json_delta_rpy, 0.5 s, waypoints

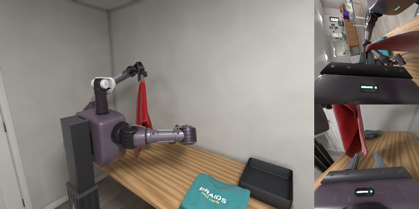R 493 -80 211, -38 90 -19, 92 39 -1, 46. L 404 19 661, -51 -72 -47, 27 39 -88, 3. Base. Camera -413 -844 779, 73 64 -24, 66 -75 0

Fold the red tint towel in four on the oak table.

{"right": {"position": {"x": -16.3, "y": 39.2, "z": -8.0}, "rotation": {"roll": 0.3, "pitch": -0.2, "yaw": -0.1}}, "left": {"position": {"x": 0.1, "y": 0.0, "z": 0.1}, "rotation": {"roll": -0.1, "pitch": -0.1, "yaw": -0.1}, "grip": 0.00}, "base": {"forward": 0.0, "left": -0.1, "turn_left": 0.0}}
